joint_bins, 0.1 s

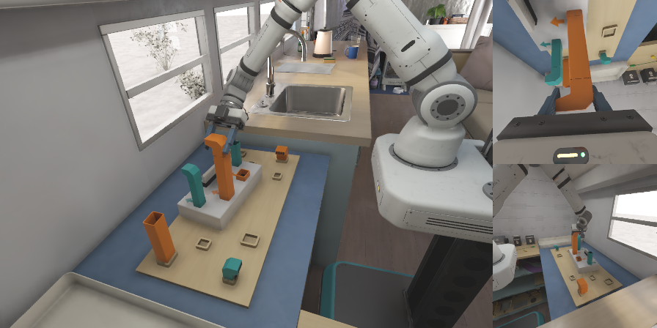R joints 3 38 104 -114 -55 48, 620 136 257, 13 75 -65, -99 17 0, 58. Torso joints 610. Camera 315 735 628, 28 -79 -55, -95 -30 -6

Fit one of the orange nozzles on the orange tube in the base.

128 127 128 128 128 129 192 128
